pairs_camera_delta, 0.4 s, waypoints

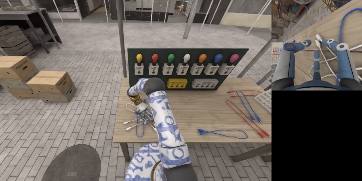R 109 223 776, 56 83 -4, -37 29 88, 35, tips 0 -26 146, 22 13 147, -22 13 147. Base. Head 0 46. Camera 774, 0 -70 -72

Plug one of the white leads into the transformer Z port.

position x=+33 y=+43 z=-9 rotation rx=-0.1 ry=-0.2 rz=+0.3 grip=+1 thumb thumb_x=+0 thumb_y=+0 thumb_z=+0 index index_x=+0 index_y=+0 index_z=+0 middle middle_x=+0 middle_y=+1 middle_z=+0 | base forward=+0 left=+0 turn_left=+0.0
